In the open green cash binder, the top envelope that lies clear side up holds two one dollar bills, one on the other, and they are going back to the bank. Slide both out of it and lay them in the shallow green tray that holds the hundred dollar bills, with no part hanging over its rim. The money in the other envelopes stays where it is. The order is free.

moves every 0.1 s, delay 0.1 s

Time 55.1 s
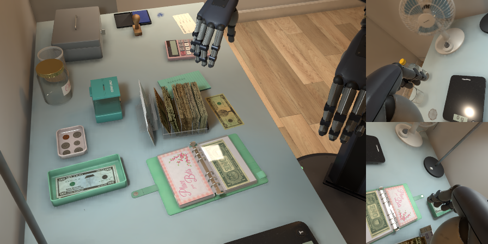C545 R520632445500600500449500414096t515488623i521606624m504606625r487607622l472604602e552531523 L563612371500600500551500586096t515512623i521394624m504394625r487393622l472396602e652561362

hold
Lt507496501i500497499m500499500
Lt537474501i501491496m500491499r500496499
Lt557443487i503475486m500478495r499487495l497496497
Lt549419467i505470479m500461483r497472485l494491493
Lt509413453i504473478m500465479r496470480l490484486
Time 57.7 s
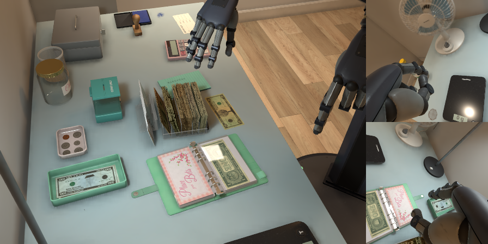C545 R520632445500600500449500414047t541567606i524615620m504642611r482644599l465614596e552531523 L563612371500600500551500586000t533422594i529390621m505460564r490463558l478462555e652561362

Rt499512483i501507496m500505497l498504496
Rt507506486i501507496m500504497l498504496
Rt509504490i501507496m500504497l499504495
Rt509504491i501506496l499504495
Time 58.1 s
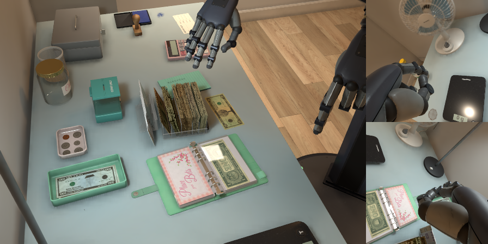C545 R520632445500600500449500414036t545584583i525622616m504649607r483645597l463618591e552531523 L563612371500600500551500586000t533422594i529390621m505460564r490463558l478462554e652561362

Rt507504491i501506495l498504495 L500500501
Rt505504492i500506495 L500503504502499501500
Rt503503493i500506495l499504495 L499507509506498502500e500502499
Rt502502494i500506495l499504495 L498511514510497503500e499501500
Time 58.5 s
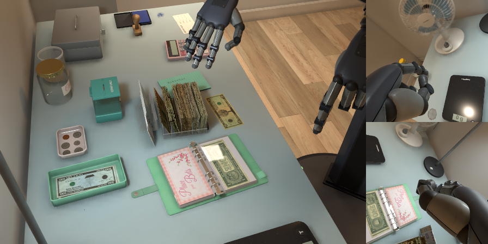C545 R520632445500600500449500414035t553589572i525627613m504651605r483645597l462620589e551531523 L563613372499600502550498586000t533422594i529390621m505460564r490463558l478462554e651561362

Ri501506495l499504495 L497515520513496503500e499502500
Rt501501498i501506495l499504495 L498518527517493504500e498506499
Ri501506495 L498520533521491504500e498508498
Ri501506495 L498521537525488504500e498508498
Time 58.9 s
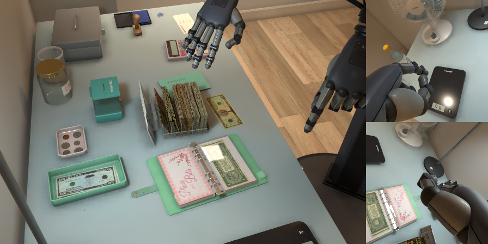C545 R520632445500600500449500414035t555591568i525631610m504651605r483645597l461624584e551531522 L562620383493597524544481588000t533422594i529390621m505460564r490463558l478462554e651563361

Ri500506495l499500500 L499522543529485503500e498509498
Ri500506494l500499501 L501520547532482501500e498510498
Ri500505494 L502517549535478498500e497511498
Ri501505494l501499501 L502514551537475495500e497512498
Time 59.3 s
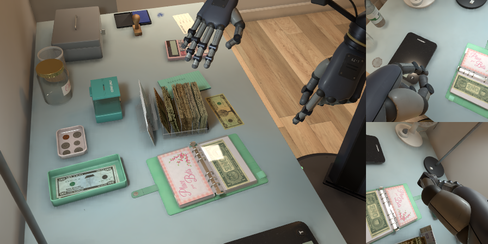C545 R520632445500600500449500414038t555591568i526637605m504651605r483645597l461624584e552531522 L561628404480577560523444580000t533422594i529390621m505460564r490463558l478462554e649567361

Ri501505494 L503511551539471492500e497513498
Ri501505494 L503508549541468488500e497514498
Ri501505494 L503504546542465484500e499514497
Ri501505494 L501501543544463479500e499516497
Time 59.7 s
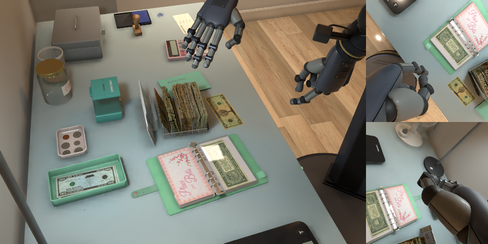C545 R520632445500600500449500414039t555591568i526639602m504651605r483645597l462624585e551531523 L561631426455539580484408536000t533422594i529390621m505460564r490463558l478462554e648573360

Ri500505494 L498497538547460476500e500520496
Ri500505494 L492493530551457473500e501527495
Ri500505494 L485489518553456473500e506532492
Rt499500500i501503496 L480489503551457475500e507536493
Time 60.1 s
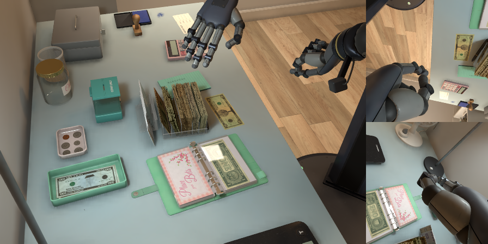C545 R520632445500600500449500414041t555591568i527644597m504651605r483645597l462624585e552531522 L558628441419512557454427450000t533422594i529390621m505460564r490463558l478462555e648583358

L479493489549459476500e510538493
Ri500499501 L481500479547460476500
Ri500498502 L485509472544461476500
Rt499499500 L490518469542463475500
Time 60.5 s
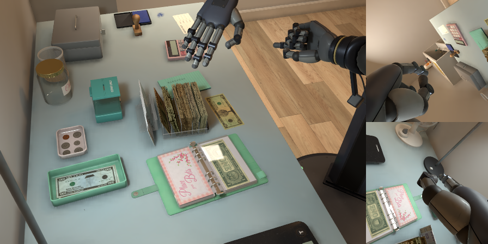C545 R520632445500600500449500414042t554591567i527645595m504651605r483645597l462624585e551531523 L548627434403523510488497401000t533422594i529390621m505460564r490463558l478462554e652597356

L496527468540464475500
Rt499499500 L503533471537466475500
Rt499500499 L509538475533468475500
Rt501500500 L514539479530471476500
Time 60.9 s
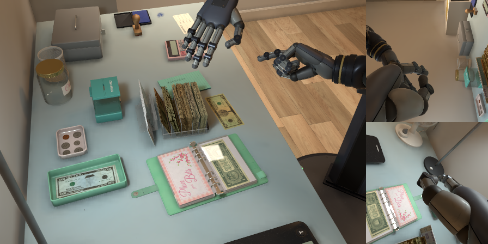C545 R520632445500600500449500414041t553591568i527644597m504651605r483645597l462624585e551531523 L548641420422561487547544423000t533422594i529390621m505460564r490463558l478462555e658611356

Rt502500500 L518539483526474477500e511522502
L520537487523476479500e509517502
L521533492519479481500
L521529495516482483500
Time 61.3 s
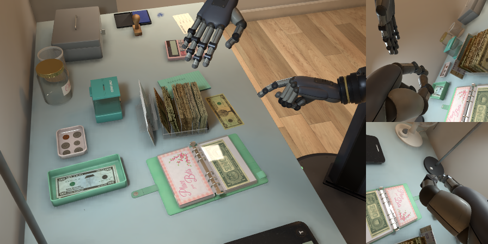C545 R520632445500600500449500414041t555591568i527644597m504651605r483645597l462624585e552530522 L557659414452587491584543466000t533422594i529390621m505460564r490463558l478462555e662619357

L518524497513486486500
Rt501501501 L515518499510489489500
L512513500506492492500
Rt499500500 L508508500503495495500
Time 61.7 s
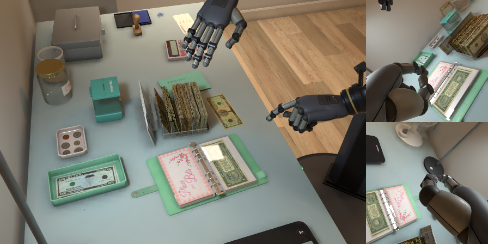C545 R520632445500600500449500414041t555591568i527644597m504651605r483645597l462624585e552530522 L565669413471596500595529491000t533422594i529390621m505460564r490463558l478462555e665624358

Rt499500500 L503504500502498497500
hold
hold
Rt501500500
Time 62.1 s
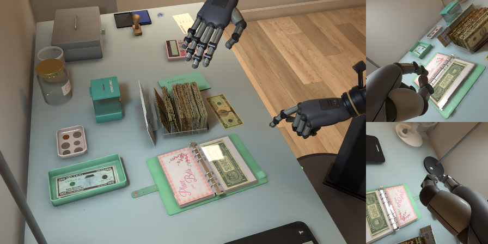C545 R520632445500600500449500414041t555591568i527644597m504651605r483645597l462624585e552531522 L567670413474597502597526495000t533422594i529390621m505460564r490463558l478462555e665624358

Rt502500500
R490506497499502501500t501500500 L496505498
R476514491497504503500t499500500 L491512496
R473523490496505503500 L488525496
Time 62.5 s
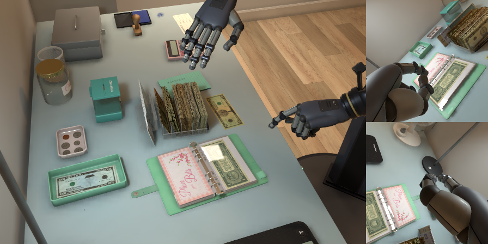C545 R514636443497600497445496416041t555591568i527644597m504651605r483645597l462624585e545539526 L564674412474597502596526494000t533422594i529390621m505460564r490463558l478462554e664625359

R479528491496505503500 L489538497e498518511
R491535492496506504500 L494545497e500522514
R501541493496506505500t501500500 L497546498499500501500e502524515
R507546493496505505500t502500500 L499540499
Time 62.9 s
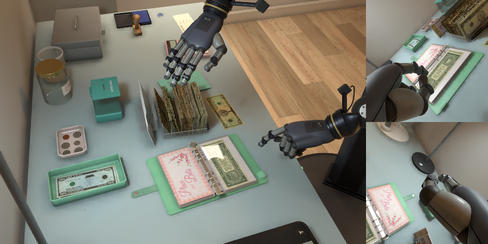C545 R510652440492599492439488422041t555591568i527644597m504651605r483645597l462624585e533564533 L561693411474597501596526494000t533422594i529390621m505460564r490463558l478462555e663634365

R508550493496505505500 L499531499
R512549492495506505500t499500500 L499520499
R519546490495507505500 L500512500
R527540491495507505500 L500506500
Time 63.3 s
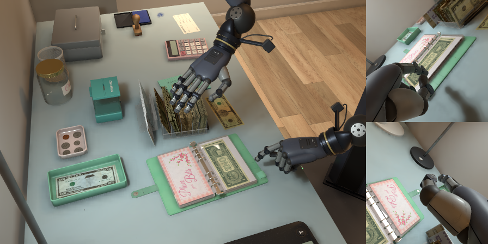C545 R515671436485598487433480428041t555591568i527644597m504651605r483645597l462624585e526585528 L561701410474597501596526494000t533422594i529390621m505460564r490463558l478462554e664640369

R534533492495506505500
R540527495496505505500t501500500
R545524499496505504500t502500500
R546522505496505503500
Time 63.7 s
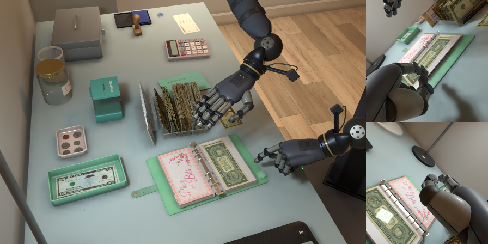C545 R531683434477596481429471436041t556591568i527644597m504651605r483645597l462624585e523606520 L561701410474597501596526494000t533422594i529390621m505460564r490463558l478462555e664640369

R544522511497505503500t499499500
R544522517498504503500
R543523522498503503500
R536523520498503502500
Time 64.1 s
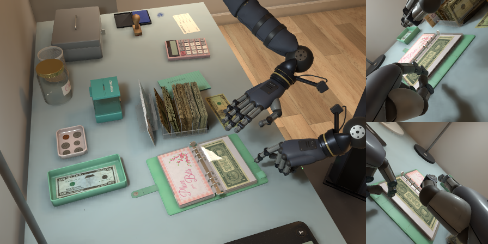C545 R550693440472594479427465442041t555591568i527644597m504651605r483645597l462624585e529625517 L561701410474597501596526494000t533422594i529390621m505460564r490463558l478462554e664640369

R527523515498502501500t501500500
R518523509499502501500t502501500
R512523505499502501500t501501500
R507521502499502501500t499500500
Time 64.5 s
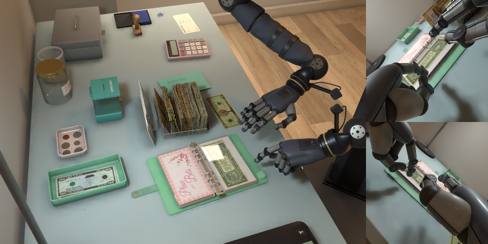C545 R559703445469592477425462445041t556591568i527644597m504651605r483645597l462624585e536636517 L561701410474597501596526494000t533422594i529390621m505460564r490463558l478462555e664640369

R503517500e506510494
R501511500
hold
Rt501500500
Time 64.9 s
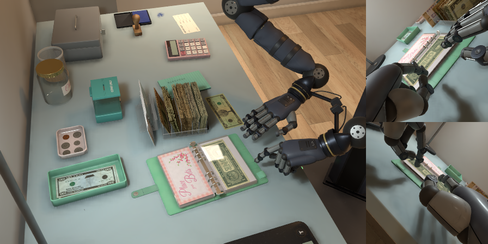C545 R560708445469592477425461446041t555591568i527644597m504651605r483645597l462624585e537639516 L561701410474597501596526494000t533422594i529390621m505460564r490463558l478462555e664640369

Rt502500500
Rt501500500
Rt499500500 L500504498
L499509496501500500500
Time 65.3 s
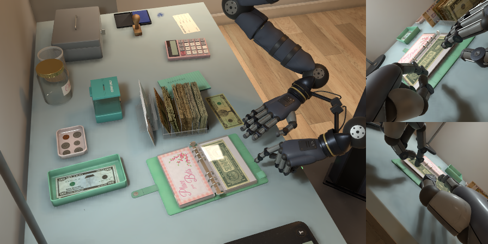C545 R560708445469592477425461446041t555591568i527644597m504651605r483645597l462624585e537639516 L561703410474597501596526494000t533422594i529390621m505460564r490463558l478462554e664640369

L500512496
L500511498
Rt501500500 L500509500
Rt502500500 L500506500
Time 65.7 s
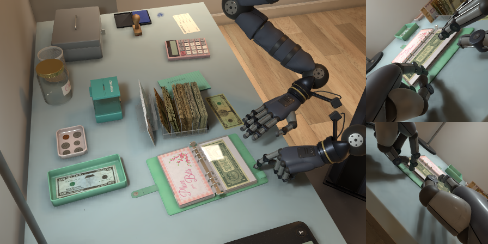C545 R560708445469592477425461446041t555591568i527644597m504651605r483645597l462624585e537639516 L561707409474597502596526494000t533422594i529390621m505460564r490463558l478462555e665642371

Rt501500500 L500504500
Rt499500500
hold
hold
hold
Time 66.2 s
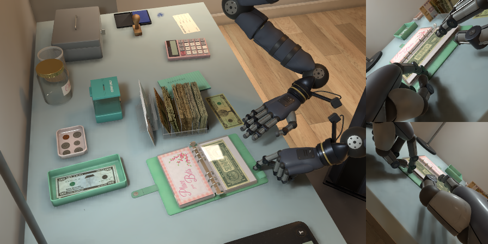C545 R560708445469592477425461446041t555591568i527644597m504651605r483645597l462624585e537639516 L561708409474597502596526494000t533422594i529390621m505460564r490463558l478462555e665643371

Rt501500500 L500498499i500500501
Rt502500500 L499495499
Rt501500500 L499495499
Rt499500500 L499497500
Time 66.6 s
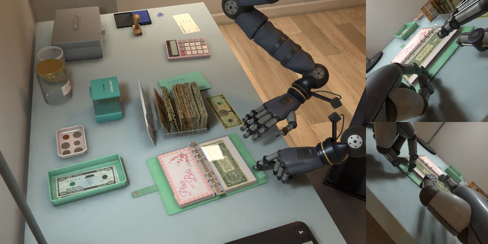C545 R560708445469592477425461446041t556591568i527644597m504651605r483645597l462624585e537639516 L560706409474597502596526494000t533422594i529390622m505460564r490463558l478462555e665642371

hold
Li500500499
L499500500
Rt501500500
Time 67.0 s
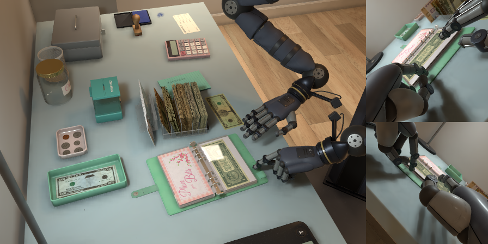C545 R560708445469592477425461446041t555591568i527644597m504651605r483645597l462624585e537639516 L560706409474597502596526494000t533422594i529390621m505460564r490463558l478462555e664642371

Rt502500500
Rt501500500
Rt499500499
hold
Rt499500500 L501500499
L500500499
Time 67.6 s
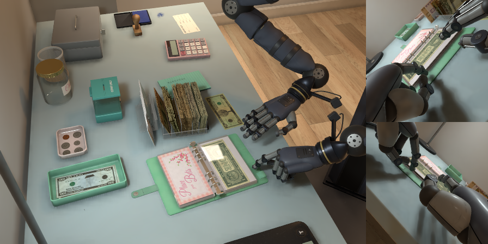C545 R560708445469592477425461446041t555591568i527644597m504651605r483645597l462624585e537639516 L560706409474597502596526494000t533422594i529390621m505460564r490463558l478462555e664642371

Rt501500500 L499500499
Rt502500500 L498500499
Rt501500500
Rt499500500 L498500500
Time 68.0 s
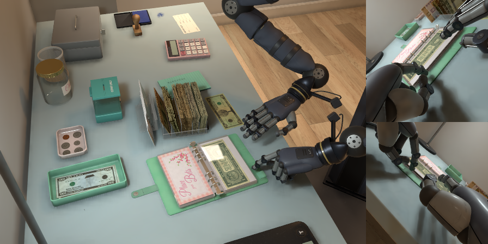C545 R560708445469592477425461446041t556591568i527644597m504651605r483645597l462624585e537639516 L559706408474597502596526494000t533422594i529390621m505460564r490463558l478462555e664641371

L498500499
L498500499500501502500
L499500498500502504500
Rt501500500 L498502497501503506500
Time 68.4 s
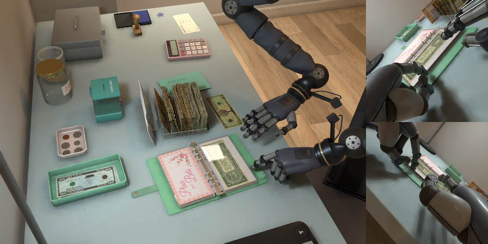C545 R560708445469592477425461446041t555591568i527644597m504651605r483645597l462624585e537639516 L559706408472596502596529493000t533422594i529390621m505460564r490463558l478462554e664642371

Rt502500500 L497503497501505509500
Rt501500500 L496503496501506510500
Rt499500500 L495503495501506509500
L495502495501506507500
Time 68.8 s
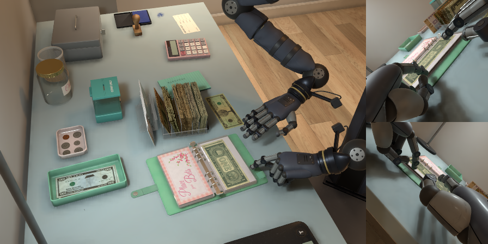C545 R560708445469592477425461446041t556591568i527644597m504651605r483645597l462624585e537639516 L556707406460591507590541486000t533422594i529390621m505460564r490463558l478462554e668646373

L496501496501506505500
L496499496501505504500
Rt501500500 L496498497500503503500
Rt502500500 L498498498500502501500
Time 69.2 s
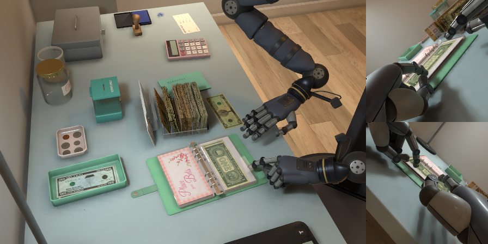C545 R560708445469592477425461446041t555591568i527644597m504651605r483645597l462624585e537639516 L554707405454588511586547480000t533422594i529390621m505460564r490463558l478462554e667645373

Rt501500500 L499499500
Rt499500500
hold
R501501498500501501500
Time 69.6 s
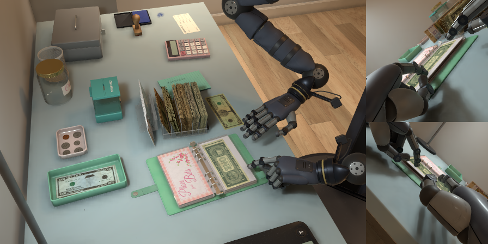C545 R560708445468592477425461446041t555591568i527644597m504651605r483645597l462624585e537639516 L554707405455588511586547479000t533422594i529390621m505460564r490463558l478462554e666644372

R504508489498504503500
R507514480496508506500t501500500 L501501500500500501500
R506515477496508507500t502500500 L501502500
R503514478497507506500t501500500
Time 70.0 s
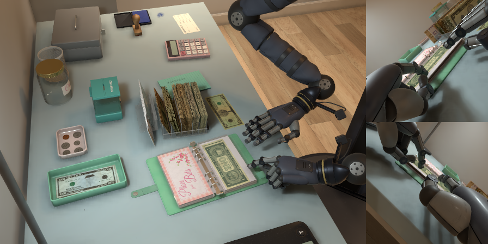C545 R561713438460589476424454455041t556591568i527644597m504651605r483645597l462624585e545649510 L554707405454588511586547479000t533422594i529390621m505460564r490463558l478462555e667645373

R499512482497505505500t499500500 L501501500
R496509486498503504500 L501502501
R492506489
R488505491499501502500 L501500500
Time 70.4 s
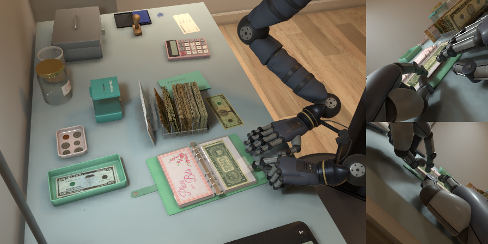C545 R559717431453585476425448460041t555591568i527644597m504651605r483645597l462624585e549654504 L555708405454588511586547479000t533422594i529390621m505460564r490463558l478462554e667646373

R486503493t501500500e494497495
R486500494t502500500e491495496
R486499495t501500500
R487499495t499500500
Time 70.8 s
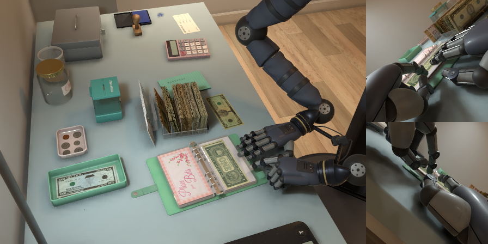C545 R552717428452585476425447461041t556591568i527644597m504651605r483645597l462624585e547653503 L555708405454588511586547479000t533422594i529390621m505460564r490463558l478462555e667646373

R491500497 L500500500
R496502499
R499504499
R501505500t501500500
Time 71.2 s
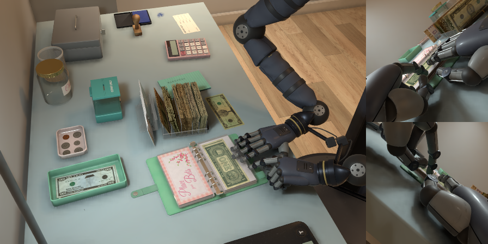C545 R551718427452585476425447461041t555591568i527644597m504651605r483645597l462624585e546653502 L555708405454588511586547479000t533422594i529390621m505460564r490463558l478462555e667646373

R504503502t502500500
R507501503t501500500
R511500504t502500500
R513500505t503500501
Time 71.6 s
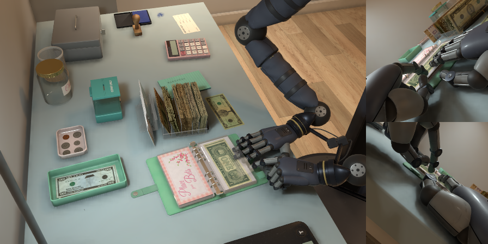C545 R553719429452585476425447461041t556591568i527644597m504651604r483645597l462624585e548654503 L555708405454588511586547479000t533422594i529390621m505460564r490463558l478462554e667646373

R511500504t502501502
R507499503t502500501
R503497502t499500500
R500495500t499500499
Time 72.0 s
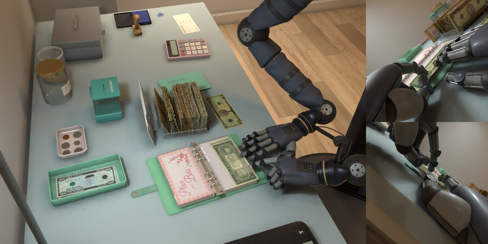C545 R557718430452585476425447461040t558592569i527644597m504651605r483645597l462624585e549655503 L555708405454588511586547479000t533422594i529390621m505460564r490463558l478462555e667646373

R496496498t499500499
R491498496t497499499
R488499495
R487500495
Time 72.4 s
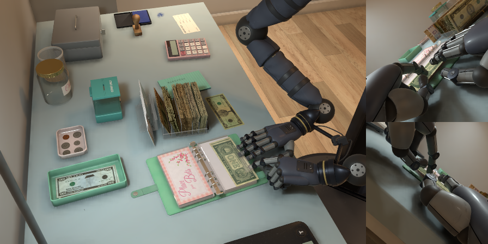C545 R553717428453585476425447461041t555591568i527644597m504651605r483645597l462624585e547653503 L555708405454588511586547479000t533422594i529390621m505460564r490463558l478462555e667646373

R491501497
R497503499
R500504500t502501501
R501504500t501501500
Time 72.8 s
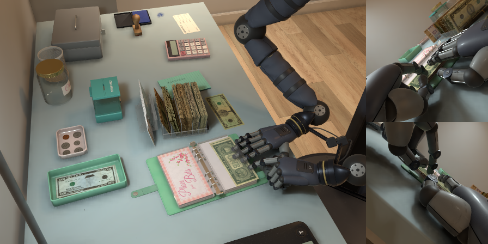C545 R551718428452585476425447461041t555591568i527644597m504651605r483645597l462624585e547653503 L555708405454588511586547479000t533422594i529390621m505460564r490463558l478462555e667646373

R505503502t499500500e500501498
R509501504
R511500504t501499500
R512500504t505500501
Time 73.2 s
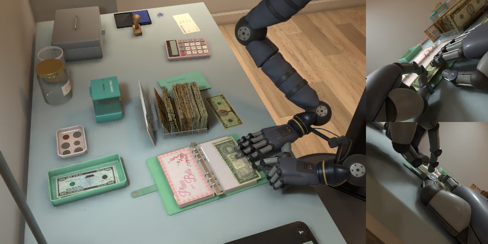C545 R555719429452585476425447461041t555591568i527644597m504652604r483645597l462624585e548654503 L555708405454588511586547479000t533422594i529390621m505460564r490463558l478462554e667646373

R509499503t502502501
R504498502t499503501
R502497501t503501501
R502495502t503500500
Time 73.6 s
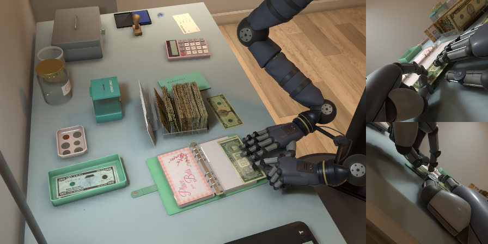C545 R557718430452585476425447461039t557593569i527644597m504651605r483645597l462624585e549655503 L555708405454588511586547479000t533422594i529390621m505460564r490463558l478462555e667646373

R507494504t503499500
R510494506
R509492506499499500500t500499500
R504488505499499501500
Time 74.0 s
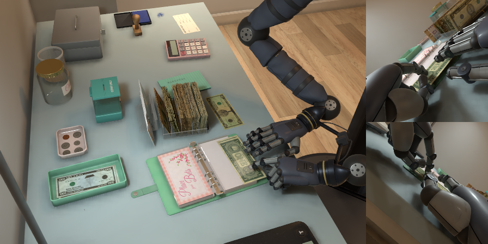C545 R560715432453585475425447461040t560592569i527644597m504651605r483645597l462624585e549654505 L555708405454588511586547479000t533422594i529390621m505460564r490463558l478462555e667646373

R500483505499500503500
R500479505498499504500
R498474506497498504500e499493517
R496470506497498505500e503493524
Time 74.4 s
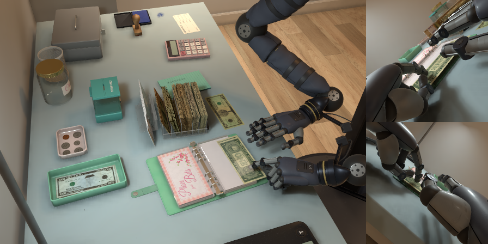C545 R560704434448581472429441461040t560592569i527644597m504651605r483645597l462624585e548652509 L555708405454588511586547479000t533422594i529390621m505460564r490463558l478462555e667646373

R494470506497499506500e504493524
R493473506497499506500e500492518
R495483503e498494510
Re499498503
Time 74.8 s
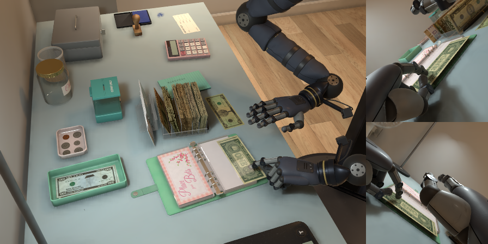C545 R557695436444577469433436462040t560592569i527644597m504651605r483645597l462624585e548649517 L555708405454588511586547479000t533422594i529390621m505460564r490463558l478462555e667646373

R500500500
hold
R500500501t505495505i497484515m500478515r503476519l504492509
R498500504499498501500t509482520i494443529m500444521r505450525l511472522
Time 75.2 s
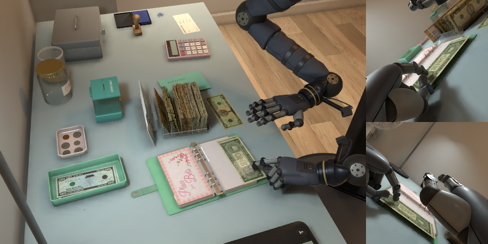C545 R557695436444576468434436462031t563589572i525634607m504637615r484631610l464619590e548649517 L555708405454588511586547479000t533422594i529390621m505460564r490463558l478462554e667646373

R496500507499496501500t501467535r504455519 L500499500500500499500
R494501508499495501500t478457542i497462511
R494500507499495501500t448457535i499483501m500489500r501487500 L500498501499500498500
R494500506499495501500t454471520i500488500m500489500r500488500l501492503 L501497500
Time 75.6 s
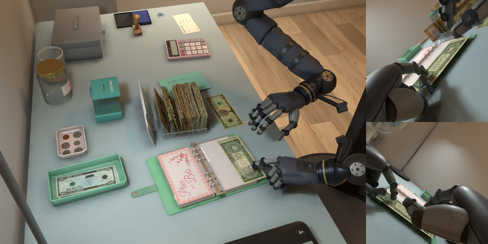C545 R555695439445575463438434458033t532539622i521582625m504593626r488591621l472595607e545644520 L555707405456589510587545479000t533422594i529390621m505460564r490463558l478462554e666644372

R494500506499494501500i500488500m500489500r500488500l501492503 L501497500500500498500
R494501505499494501500i500488500m499488500r500488500l501492502 L501498500500499497500
R494501505499495501500i500488500m499488500r500488500l501491501 L500496500499499497500
R494501505499495501500i500495500m500488500r500488500l501489500 L500496500499500497500
